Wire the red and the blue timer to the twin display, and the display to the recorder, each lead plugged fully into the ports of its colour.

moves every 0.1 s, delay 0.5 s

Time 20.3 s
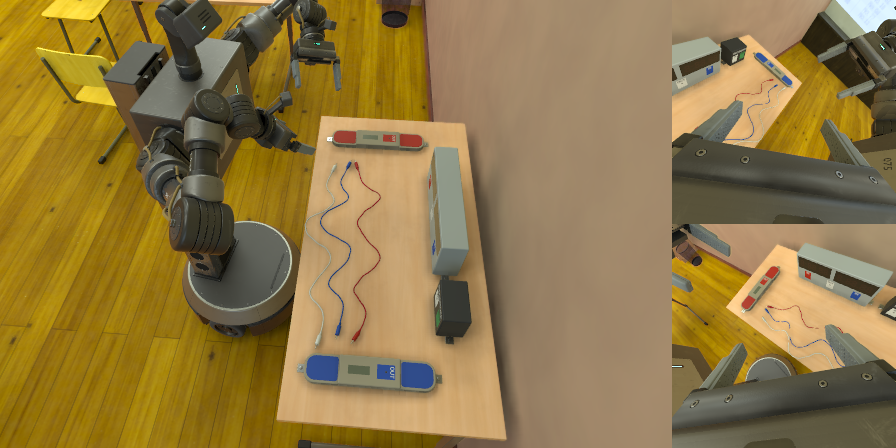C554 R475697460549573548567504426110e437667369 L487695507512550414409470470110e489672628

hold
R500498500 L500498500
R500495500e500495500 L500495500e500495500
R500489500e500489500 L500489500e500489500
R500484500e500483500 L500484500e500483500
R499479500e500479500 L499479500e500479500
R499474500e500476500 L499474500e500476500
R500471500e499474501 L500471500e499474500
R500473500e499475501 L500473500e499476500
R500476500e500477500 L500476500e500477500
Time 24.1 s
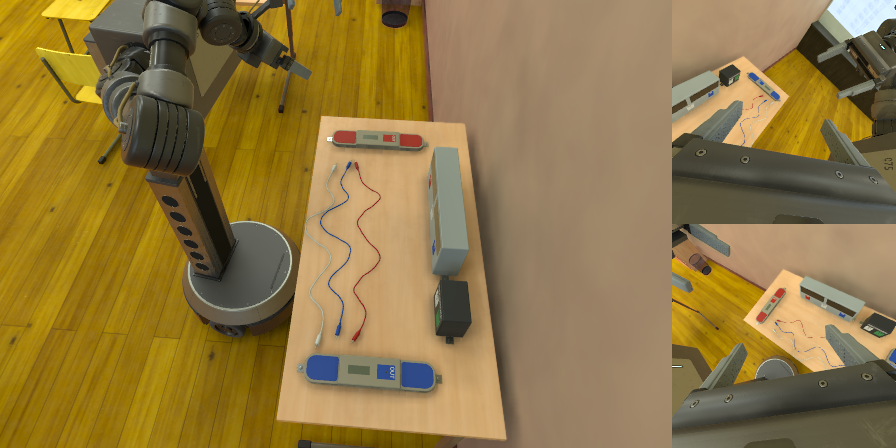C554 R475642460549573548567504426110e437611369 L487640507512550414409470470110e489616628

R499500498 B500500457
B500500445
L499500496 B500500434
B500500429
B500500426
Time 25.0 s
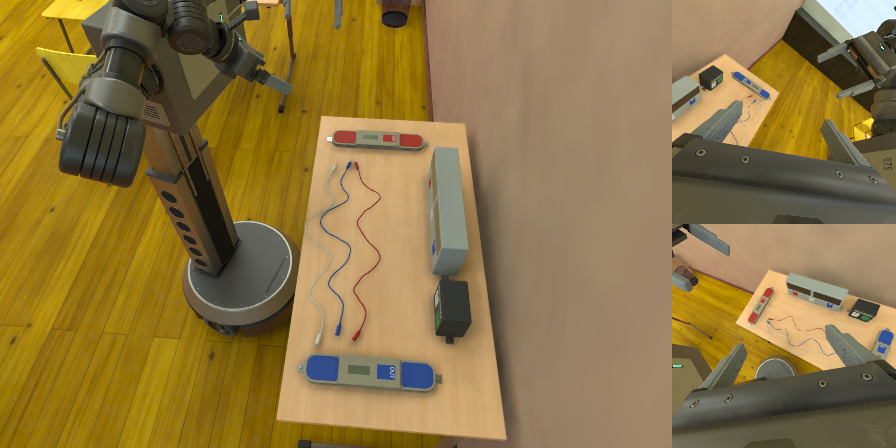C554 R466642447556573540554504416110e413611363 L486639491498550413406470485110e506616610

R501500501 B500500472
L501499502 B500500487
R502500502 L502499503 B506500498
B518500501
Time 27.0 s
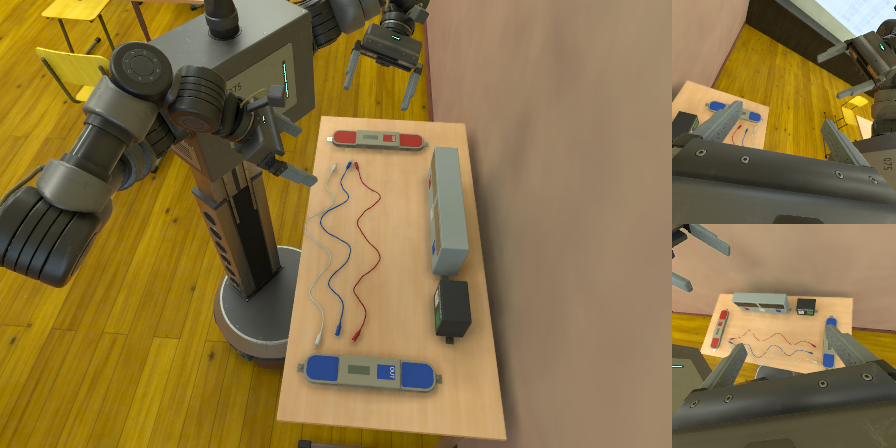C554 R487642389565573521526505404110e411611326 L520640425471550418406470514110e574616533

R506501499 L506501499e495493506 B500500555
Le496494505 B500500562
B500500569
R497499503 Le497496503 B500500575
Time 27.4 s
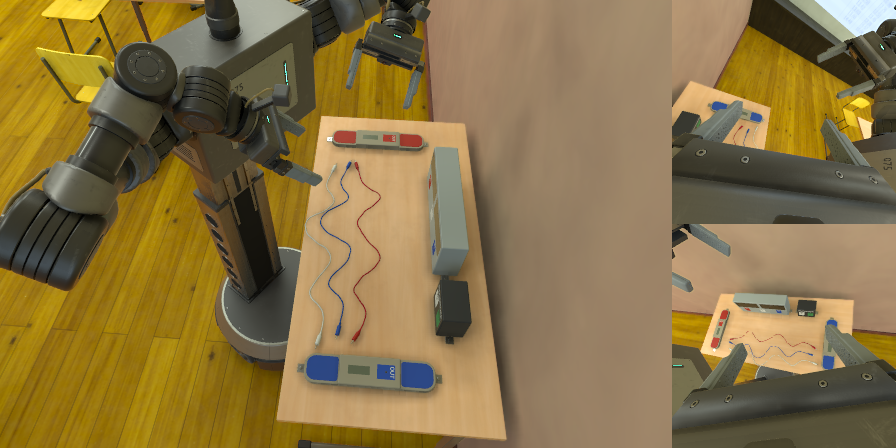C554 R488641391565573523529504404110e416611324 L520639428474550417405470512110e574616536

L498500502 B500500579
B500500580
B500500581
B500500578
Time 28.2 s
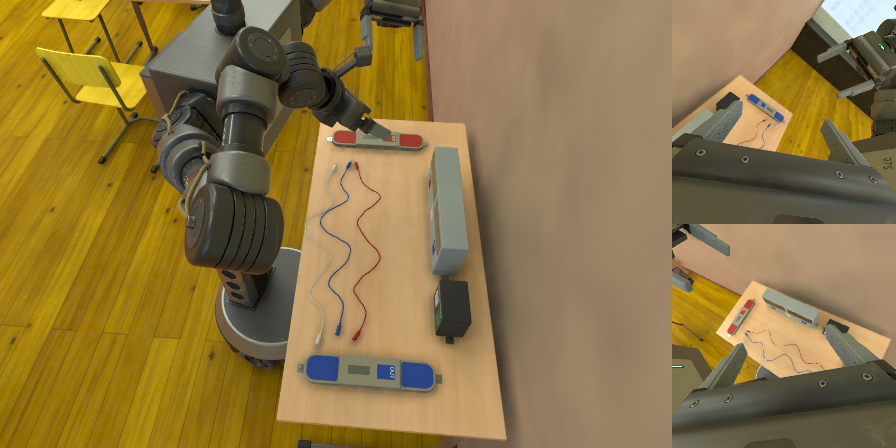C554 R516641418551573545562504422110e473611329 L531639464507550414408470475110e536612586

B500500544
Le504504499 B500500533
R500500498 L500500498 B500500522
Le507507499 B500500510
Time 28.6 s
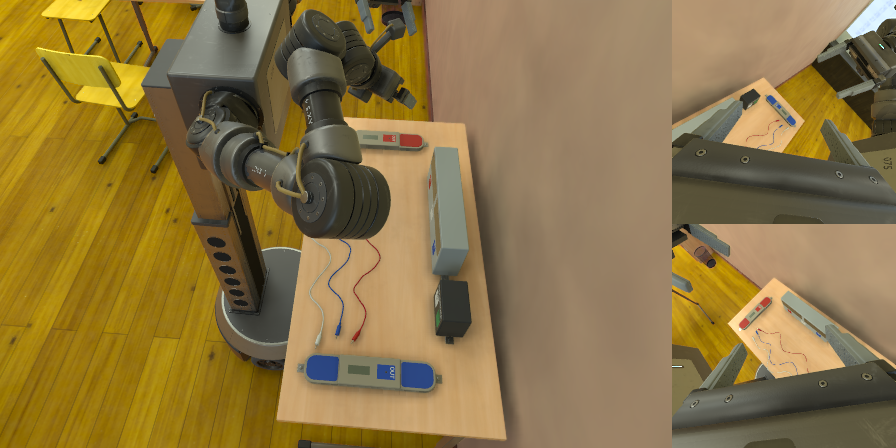C554 R526641438540573555578504438110e504611341 L531639486526550417416470456110e509612606

R499500498 L500500498e510509498
hold
hold
hold
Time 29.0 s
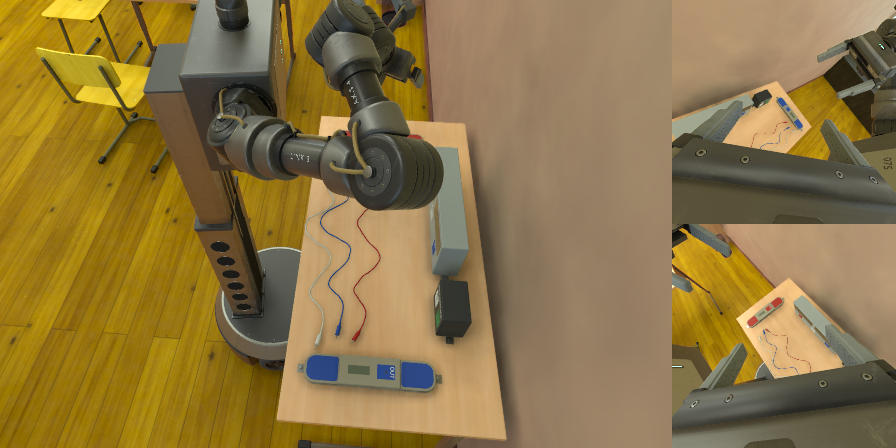C554 R530641450532573560586504449110e521611352 L528639499537550421422470445110e491613615

hold
R502503505502499501496 L504503498498500501496
R505506511505499503491e504510498 L509507494496499503491
R512512519510499507500 L520514488493498506500
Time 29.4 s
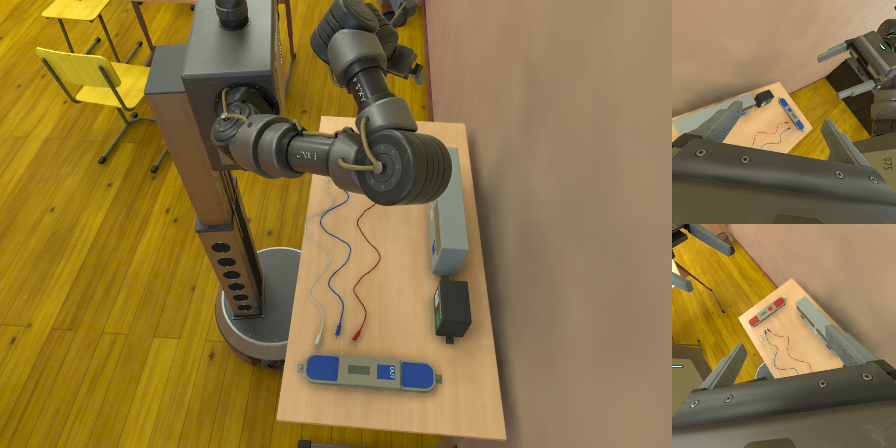C554 R530641452531573561587504450110e523611353 L527639500538550422423470443110e491616615

R518516525514499509496 L529519483491496508496
R523520528517500510500 L535525481489495509500
R526520529518502510496 L537527483489494508495
R527520527519504510500 L536530486489492508500
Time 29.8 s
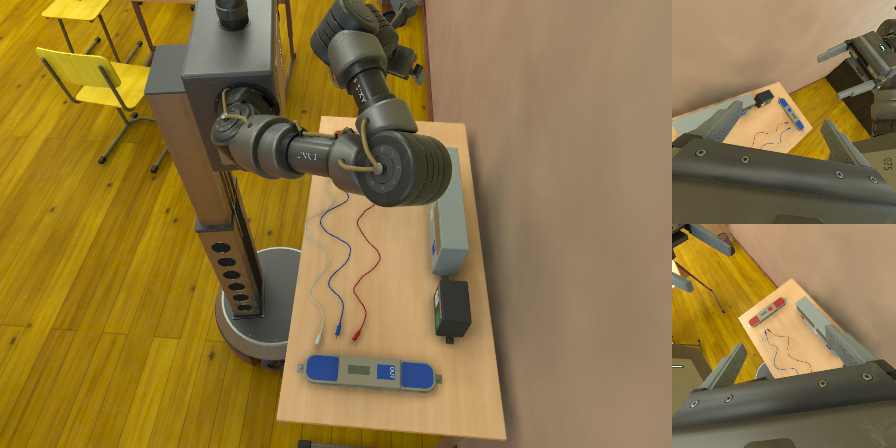C554 R530641452531573561587504450110e523611353 L528639500538550422423470443110e492616615

R527519525519506509496 L534531488489491507496
R529518520518509508500 L533532490490490507500e518534490
R531518516517511508495 L533534491491489506496e516534490
R534520512516512508500 L533535493493488506500e515534489
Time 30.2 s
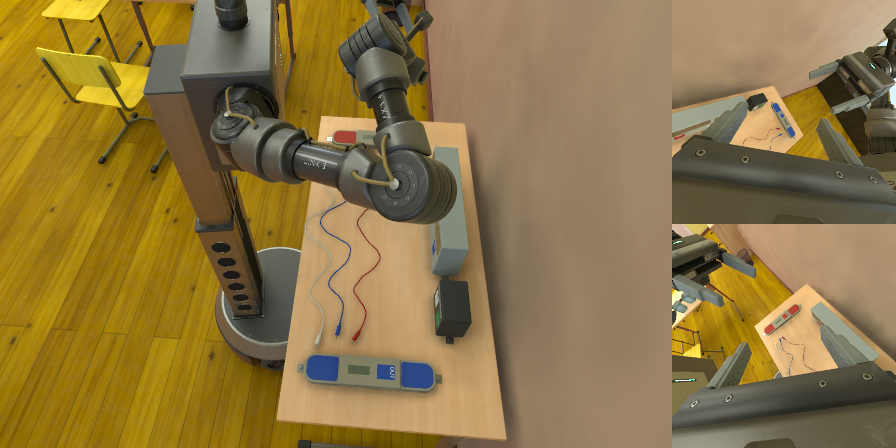C554 R536647461523565573586522454097e528623353 L537646494537544418429456444097e501624612

R535522509515513508496 L532538494493488506495
R536524505514515508500 L531539497494487505500e510534488
R536525502513516507496 L529541499495486505496e509533489
R535526497511517507500 L527540502496486505500
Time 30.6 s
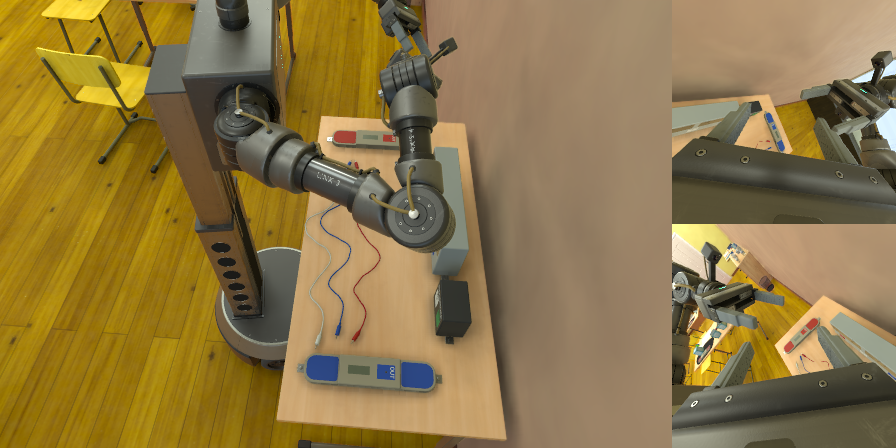C554 R547655471521548585578544456089e533644354 L551659489542536417441441445088e509638608

R535528493510518507495 L525542502496486505496
R535530489509519507500 L524543504497485505500
R534533487508519507496e488532501 L522545506498484505495
R532534484506519507500 L521545508499483505500
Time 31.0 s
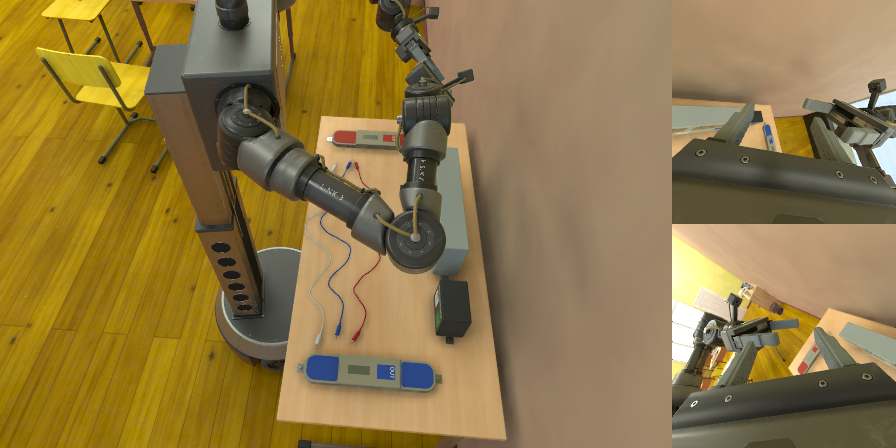C554 R559662474530535589566559454080e533661355 L563671487551533420453433443079e515652604

R529535481505519507496 L518545509499483505496
R526537478504520507500 L515544511499484505500e498530488
R524538476504520507495 L512542512500484505496
R522538474503520508500 L509541514501484505500
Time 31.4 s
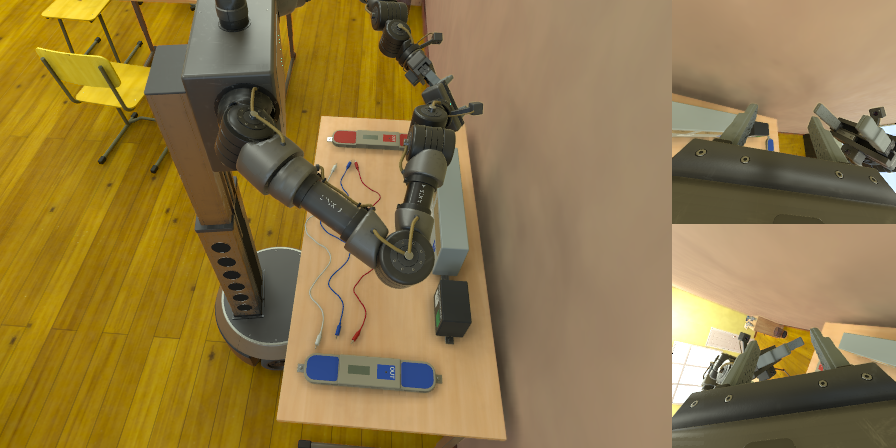C554 R575674473549526583546573450071e529676356 L575690488564533431472426439071e517665599

R520539472502520508496 L507541514502484505496
R517540469501520508500 L505540515502484506500
R513541468500519509496 L503539516502484506495
R509541466500519509500 L500537517502483506500
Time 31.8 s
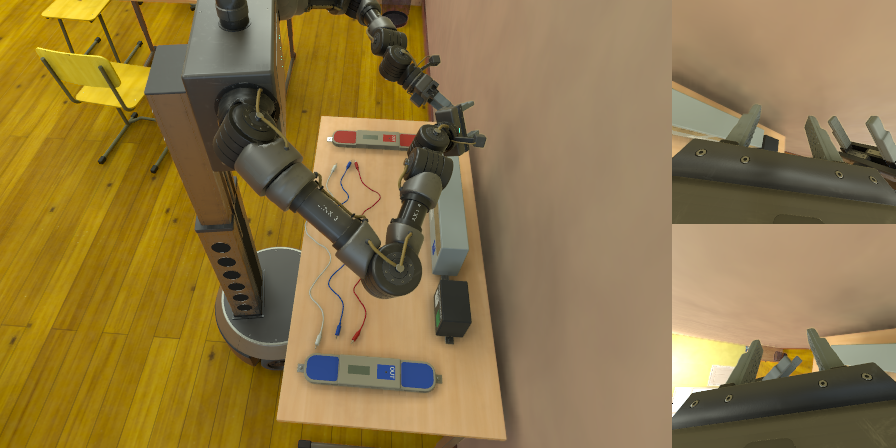C554 R587688465567526570525581446063e524687356 L582707491576537446491424436062e517678594

R507540465500520509496 L497536517503484506496e498516488
R503541464499520509500 L495534517503484506500
R500540463499519510495 L494534519503484507496
R496540464498519510500 L491532518503485507500
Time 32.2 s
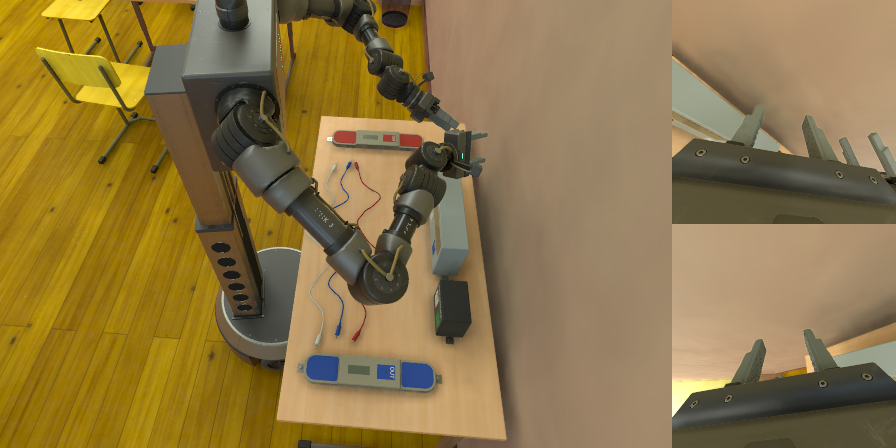C554 R595704455580532551502584445054e519697357 L585723497582544463511425435054e515688590

R493539463498519510496 L489531519503485507495
R489539463498519510500 L487529518503485507500
R487538462498518511496 L485529519503485508496
R483537463498518511500 L483528518503485508500
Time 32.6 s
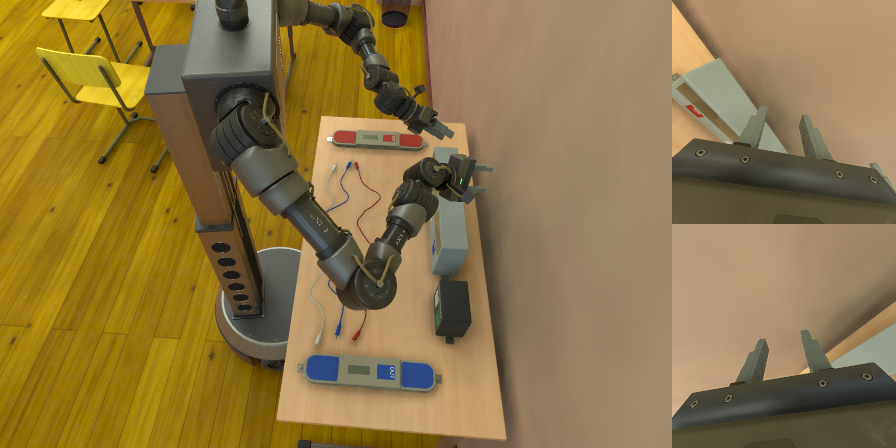C554 R598720441586542529477582448046e514703357 L585738503584551483531429437045e514695585

R480537464498518511495 L481528518503485508496
R477535465498518512500 L479527517503485508500
R474535466498518512496 L478526517503485509495
R471534467498518512500 L477525517503486509500
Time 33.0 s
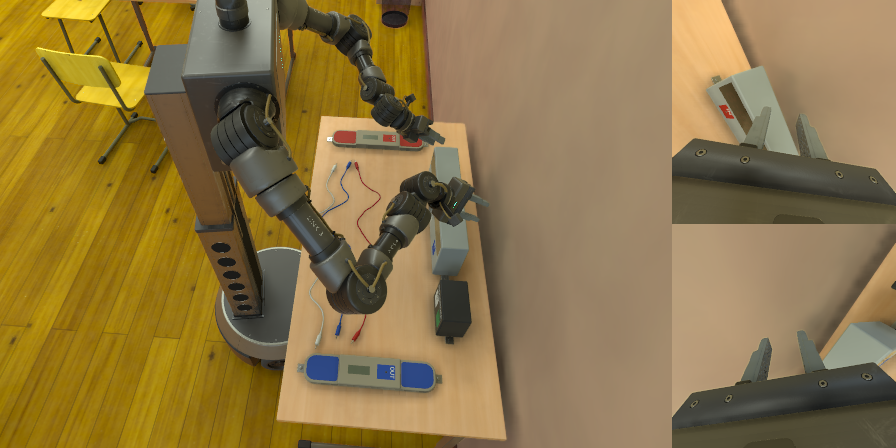C554 R596733428584553509456577454037e509707357 L581749510581559500548434442036e512702581

R469533468498518512500 L475525516503486509500
R466532469498518513500 L473525515503486510500
R464531470498517513500 L472524514502486510500
R461531472499517513500 L470524513502486510500
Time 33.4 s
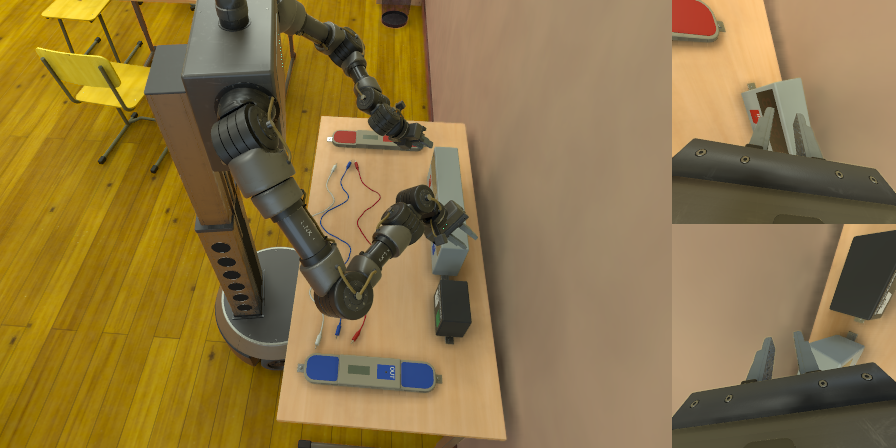C554 R588750412573566486433567467028e502714358 L574761518571568520567444452028e506711578

R459531474499517512500 L469523513502486510500
R458530476499518512500 L468524512502486510500
R457529478499517513500 L467524511502486510500
R455529481500517513500 L467524509502487510500
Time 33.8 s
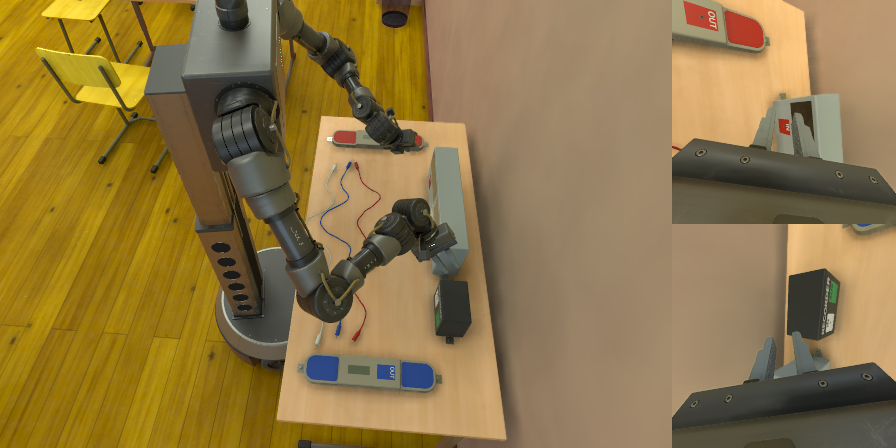C554 R578761401558576471419556482024e491723361 L565770523559574533580453463023e499719574

R454529483501517513500 L466524508501487510500
R453530486501518513500 L465525507501487511500
R453530488501517513500 L465525506501487511500
R452530490501517512500 L465525504501487511500
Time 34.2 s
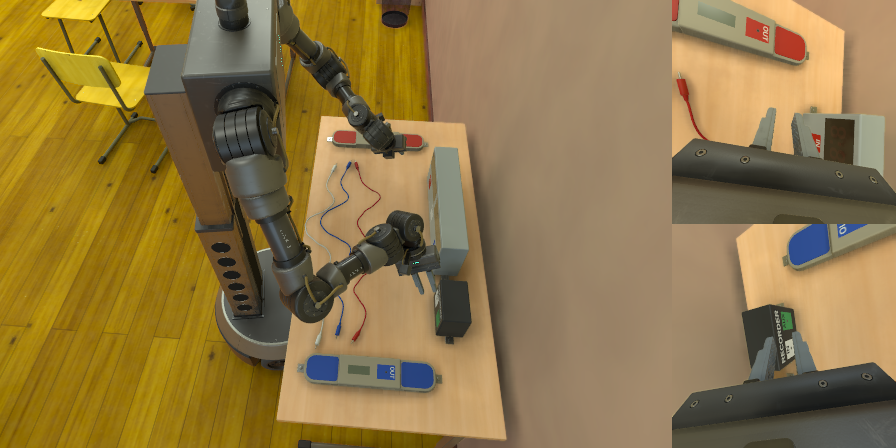C554 R561775389534584457408539503024e481729364 L552780529538580546592467480023e492726570

R452531492502517512500 L465526503500487510500
R456529495502516511500 L468523502500488509500
R463526498502514510500 L473520501500490508500
R475517500501509506500 L483513500500494505500
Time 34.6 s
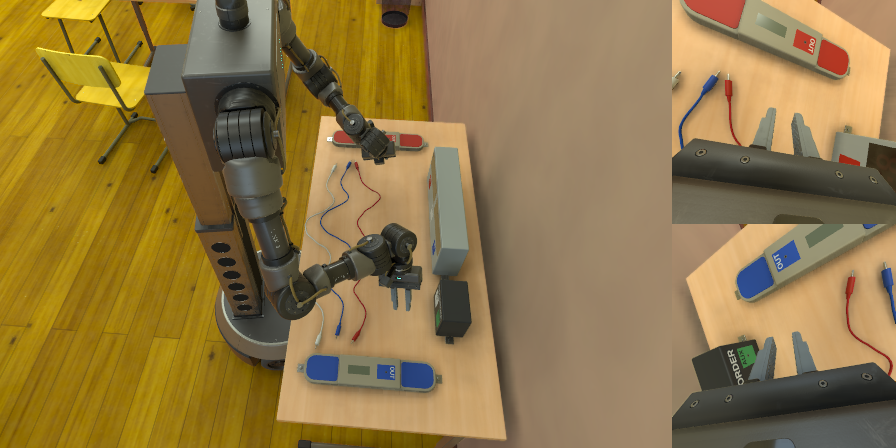C554 R543787382508588453406522526024e471734369 L539790532518583552598481497023e484732565

R487510500501505503500 L491508500500497503500
R495504500500502501500
R499501500 L499501500
hold
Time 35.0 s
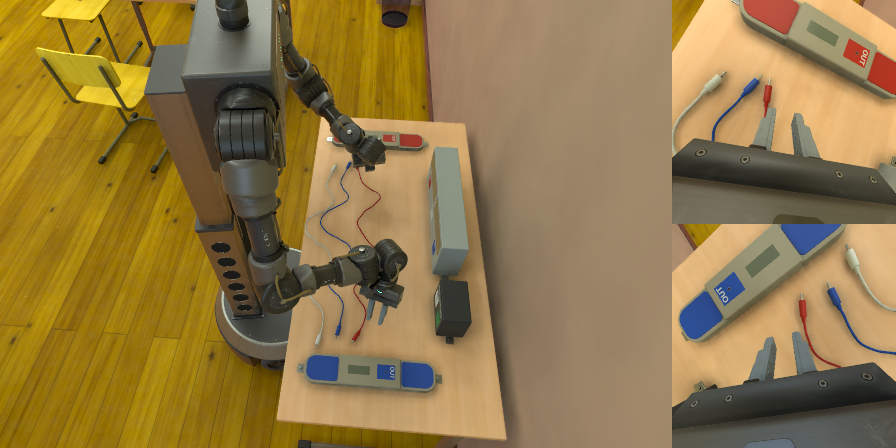C554 R527797379486589456411508545024e462737375 L527799533499584554599493512023e476736559

hold
hold
R496505492 L498505509500500500494
R492511485 L496510517
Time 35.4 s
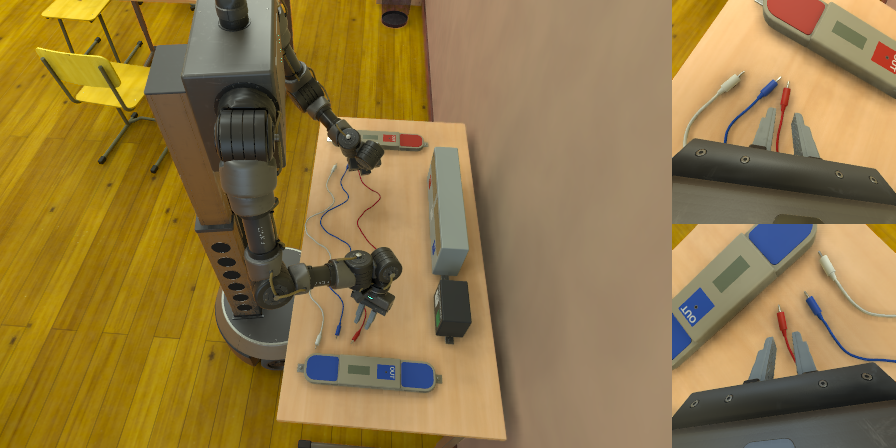C554 R518804378474588460416500555024e460738378 L521804533489584553598500520023e473738557

R490514483 L495514519
R493514487 L496514514500501500500
R496511492 L499510509
R498507496 L500506505
hold
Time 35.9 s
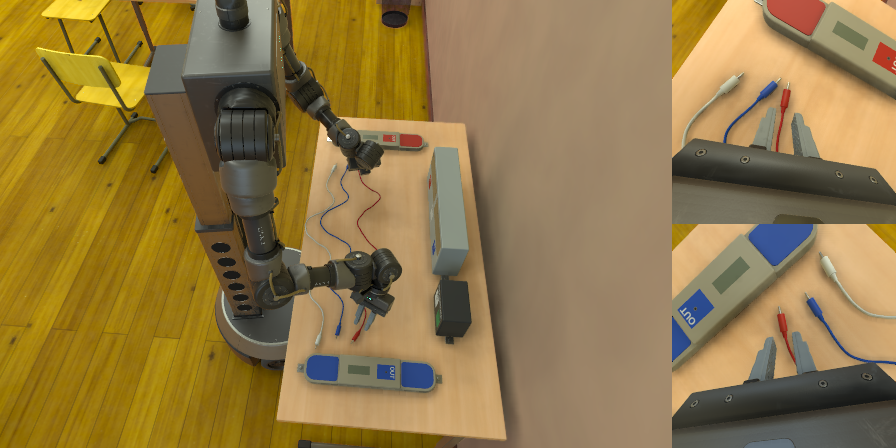C554 R517805377474588460416500555024e459738378 L520805535489584553598500520023e473738557

hold
hold
R500500500500500500476 L500500500500500500482
R500500500
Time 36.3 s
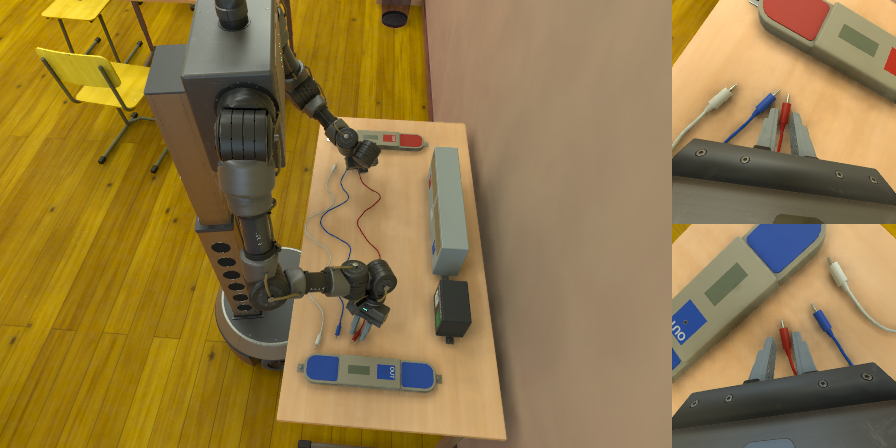C554 R515809372474588460416500555024e457738377 L519809540489584554598500519017e470738559

L500500500
hold
hold
hold
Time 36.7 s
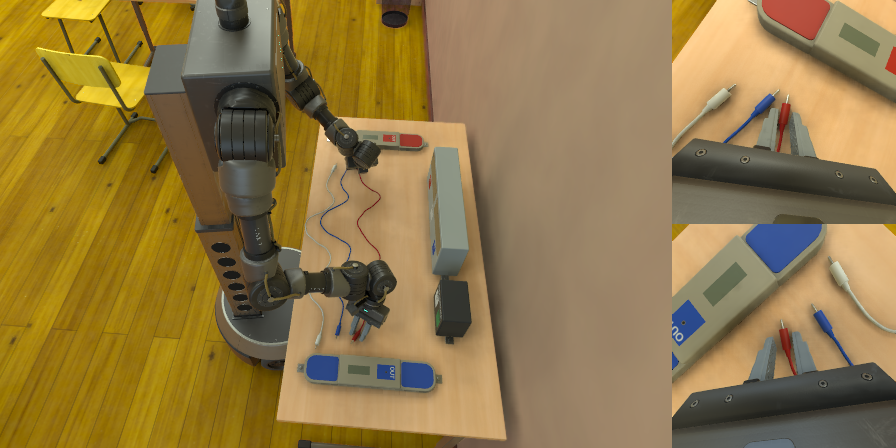C554 R514810372474588460416500555024e457738377 L519810541490584554598500519017e470738559

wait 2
R500495500 L500497500
R500488501501499500500 L500492501499500499500
R501474504503496499500 L502481502498499499500
R503461509505493499500 L504470503496499498500
R506454518507489497500 L508462506495498497500e499494519
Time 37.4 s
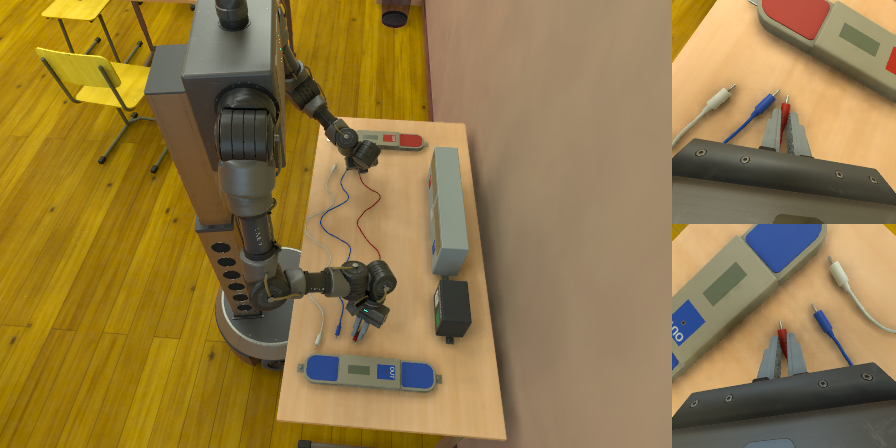C554 R514810372474588460416500555010e457738377 L519810541490584554598500519010e470738559

R509454526509486496500 L512460511493498496500e498494521
R511460532509484495500e492503509 L518462515491497495500
R512467536509483495500e496504512 L522465517489496494500
R513475538509482494500 L524469520488496494500
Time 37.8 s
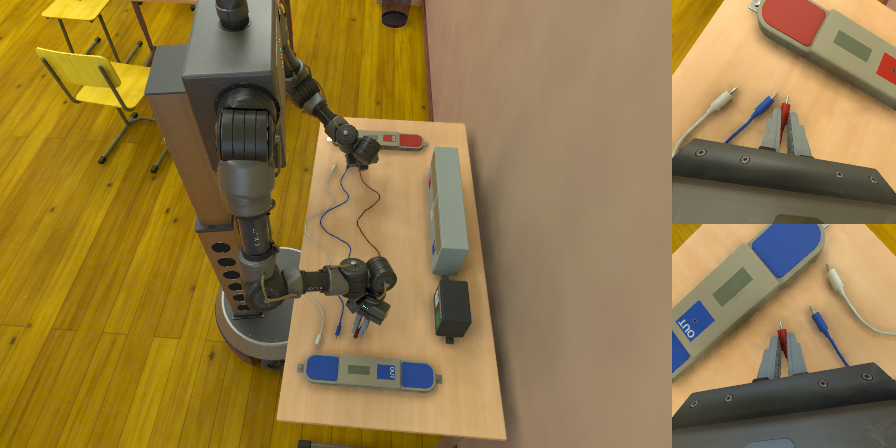C554 R515803373476589461415499552010e455738376 L520805541490585552598499520010e470738562

R514480540509482493500 L526472520487495493500
R514485541508482493500 L525477521487495493500
R514487542507482493500 L525481521487495493500
R514489543507481493500 L524485521486496493500
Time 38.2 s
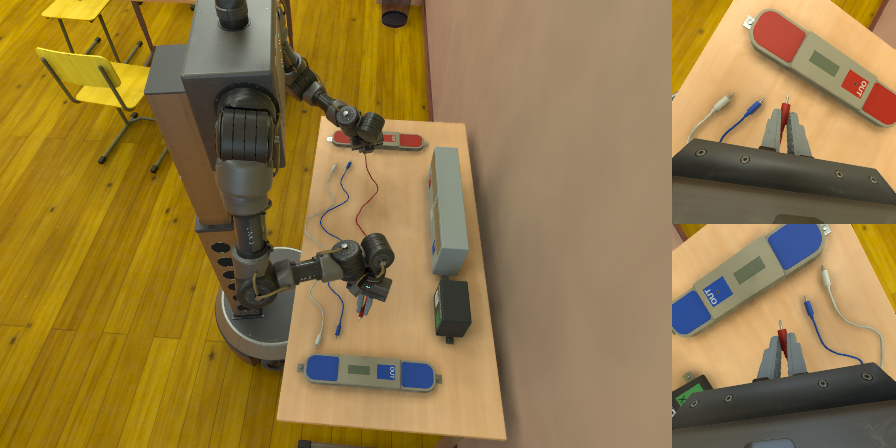C554 R518788381486593467407499538010e450739379 L524792544493590544597496522010e468736569

R514491543506481493500 L523487519486496493500
R515494544506481492500 L522489518487495493500
R515495545505481492500 L521491518487495493500
R515496546505482492500 L519493517486496493500
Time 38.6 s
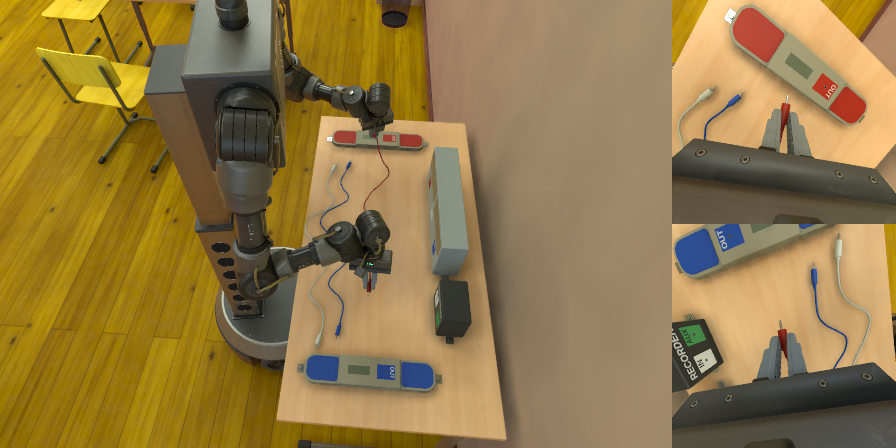C554 R523779399503597478401506512010e450740385 L535780553500597525595492530010e465737569

R515497547504481492500 L518493516486496494500
R515499547503481492500 L517495514486496494500
R516500549503481492500 L516496514486496494500
R517501549503481491500 L513498512486496494500
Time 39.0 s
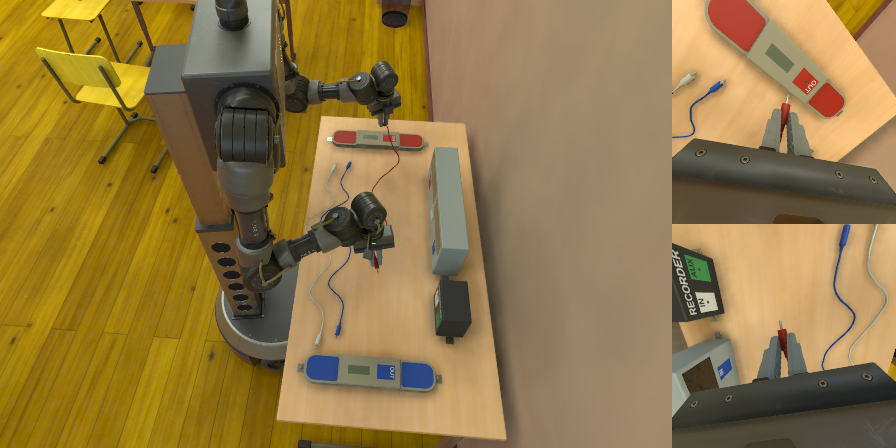C554 R529776416517598488402515487010e451742391 L543775561508599506592490538010e465739558

R517502551502481491500 L512498512486496494500
R516503551501481491500 L511499511486496494500
R517504551501481491500 L509500510486497494500
R517505553501481491500 L507501508486497494500
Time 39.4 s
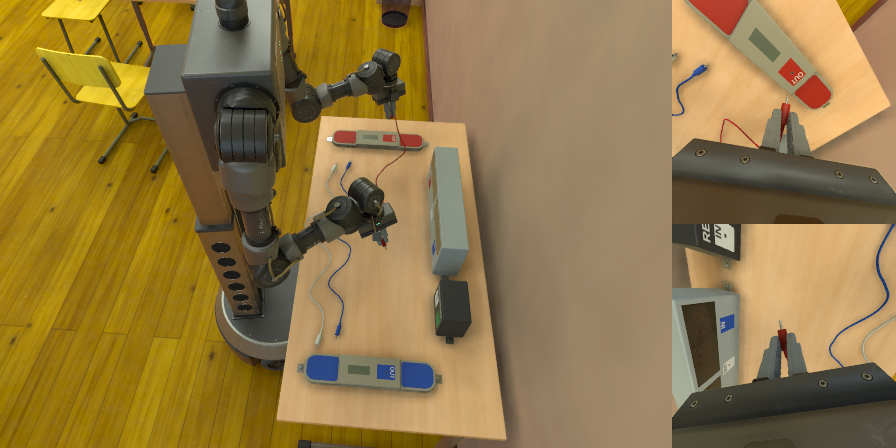C554 R535775434529596498411527464010e455742394 L550772567517598487589490545010e473739546

R518506553501481491500 L506502508485497493500
R518508554500481491500e549487509 L504504506485497493500
R519510554500481491500e547486516 L502505505485497493500
R520512555499481491500e545484523 L499508504486497494500
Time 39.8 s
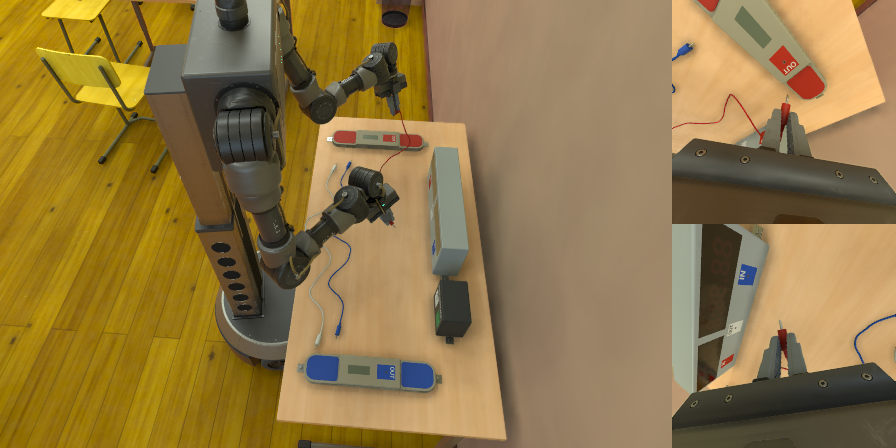C554 R541775451539592507424536446010e467741393 L554772572525593472586492550010e484735538

R521513555499482491500e540484530 L497510503486498494500
R522517555498482491500e534485536 L494514501486498493500
R523520553498483491500e528486541 L492518499486498492500
R525524549498484492500 L490526497488498493500
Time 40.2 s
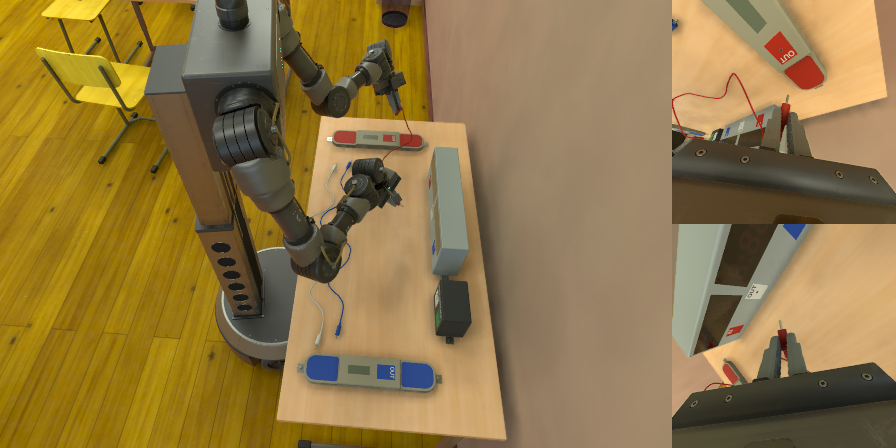C554 R548779475547586520448545427010e487737393 L557773575536581453583495556010e495730537

R525528544499486494500 L490532496490499494500
R523529531499490496500 L492530496493499496500
R518526518500494497500 L496523499
R511518507 L498514499
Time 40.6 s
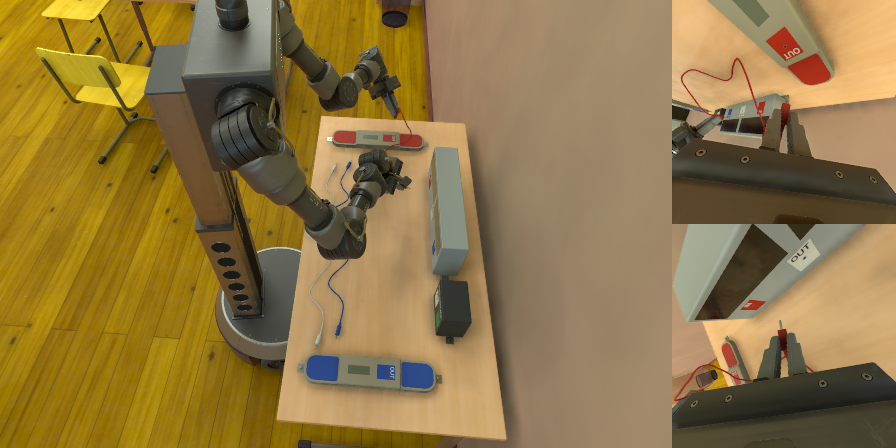C554 R556785496551581530473548416010e503731404 L555778575545566440581499559010e501726540

R506509501 L499507499
R502503499500500500500 L499502499
hold
hold
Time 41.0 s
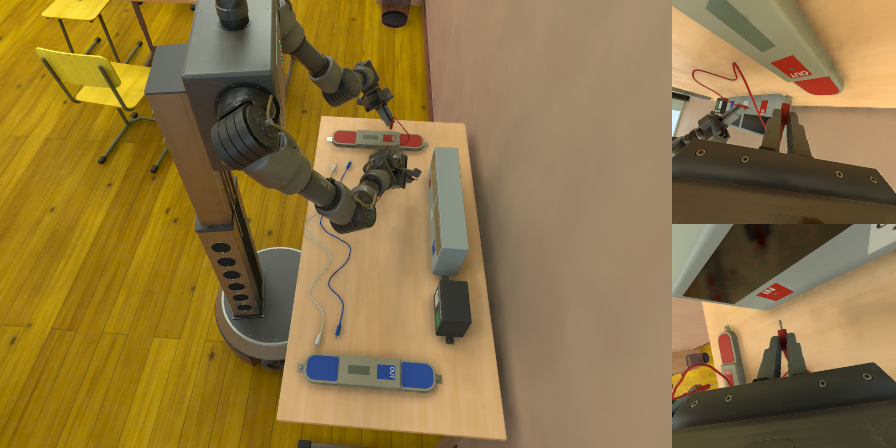C554 R565795511551578537492547412010e510726422 L552789574551554433580500560010e503724546

hold
hold
hold
hold
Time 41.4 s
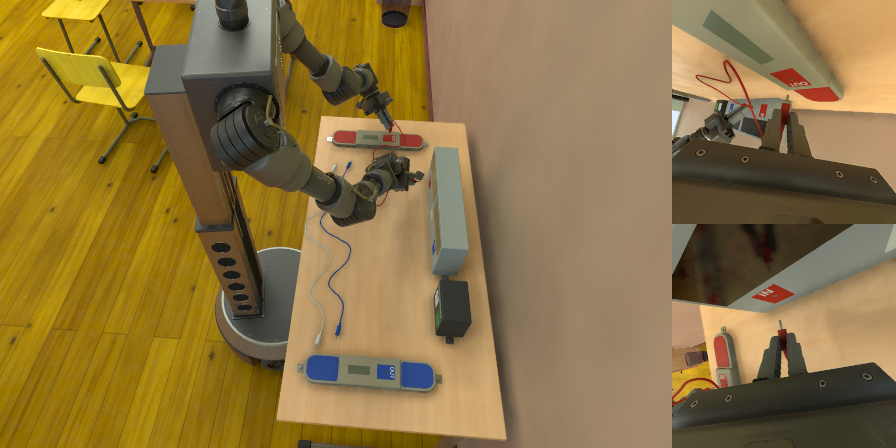C554 R567799512551577538493548412010e510724427 L552792574551555433580500560010e503724548

R507500499 L500504499
R514500499 L500509499
R519499499 L501511500
R517500499 L501510500
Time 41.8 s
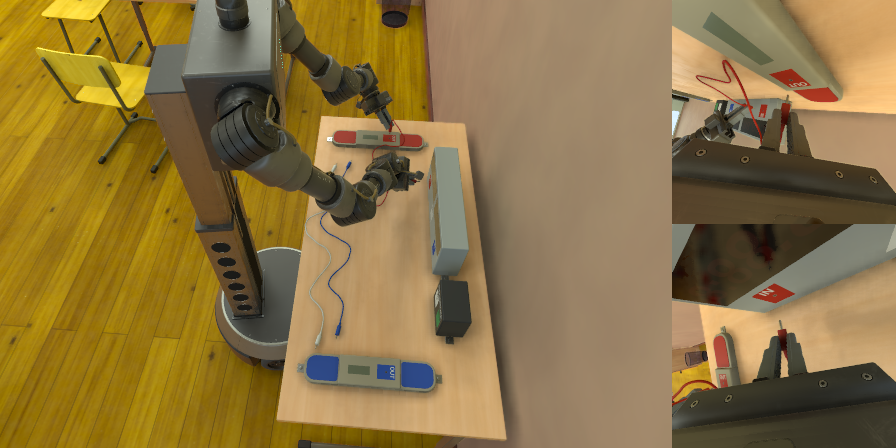C554 R567799513551577538493548412010e510724427 L552792574551555433580500560010e503724548

R514500498 L500509501
R510499499 L499507500
R508499498 L499506500
R508500499 L500507500
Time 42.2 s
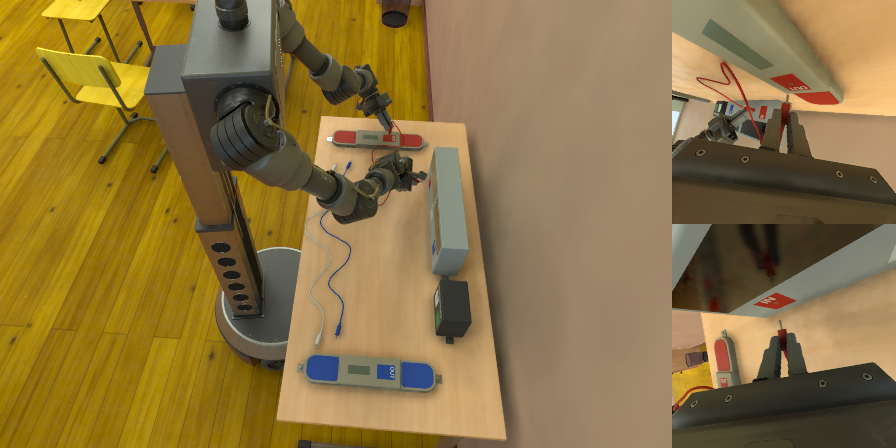C554 R571799512551577538493548412010e511723428 L552794574551555433580500560010e503724549

R510500499 L500509500
R513500499 L499512500
R516500498 L499514500
R517500498 L499515500e494503507
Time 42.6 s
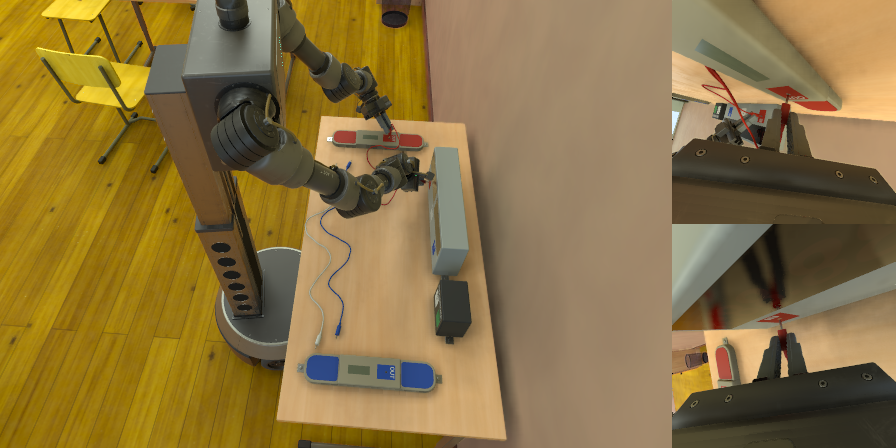C554 R576799512551577538493548412010e513721431 L552797574551555433580500560010e502724551

R517500498 L500514500e495503504
R516500499 L500514500e496504500
R514500499
L500512500502500503500
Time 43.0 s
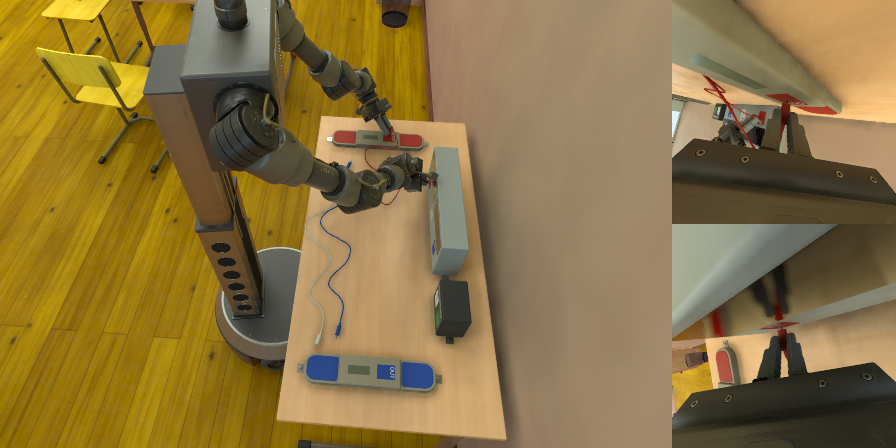C554 R578799512550577538494548412010e514719433 L552800574551553433580499560010e502724554

hold
hold
R506500499 L500504500
R500500500 L500500500
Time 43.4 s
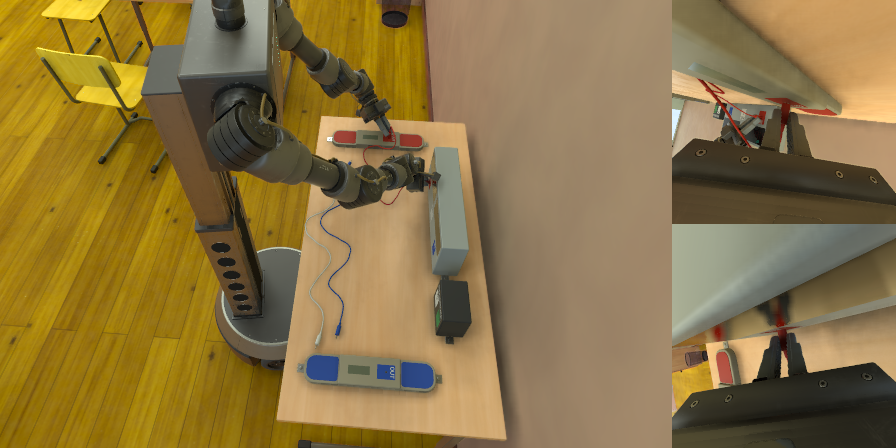C554 R580799512549578539494548412010e515717436 L552801574552552432580499560010e501723557

R498500500 L500498500
hold
hold
hold
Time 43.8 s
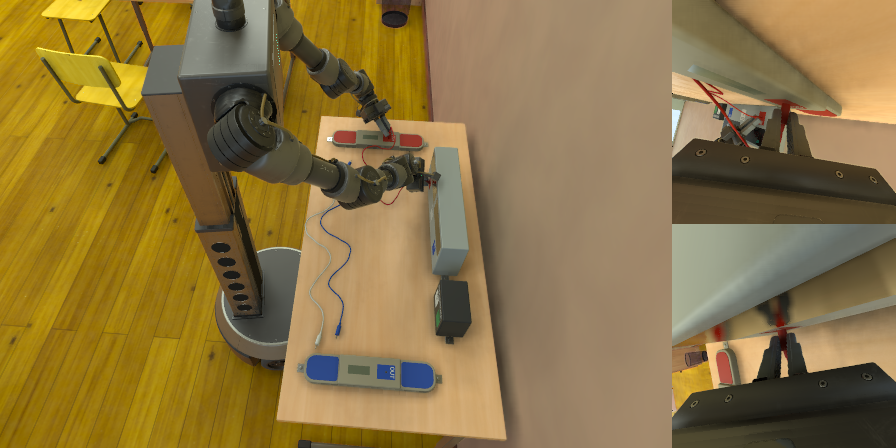C554 R580799512549578539494548412010e515718436 L552801574552552432580499560010e501724557

L500500500500500500500
hold
hold
hold
